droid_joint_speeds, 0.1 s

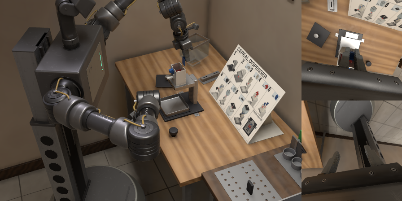R joints 95 32 -99 135 -59 21 49, 281 -115 184, -45 28 -85, -52 -85 0, 68. L joints 131 37 -122 122 -72 12 18, 486 294 293, 18 10 -98, 47 -88 0, 13. Torso joints 673. Base. Camera 597 -1283 1342, -14 76 -64, 99 14 -5

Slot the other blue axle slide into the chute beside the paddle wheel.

[0.00, 0.02, 0.00, 0.01, 0.00, 0.00, -0.01, 0.38, -0.18, -0.01, -0.02, 0.07, 0.06, -0.21, 0.10, 1.00, 0.000, 0.000, 0.000, 0.00]
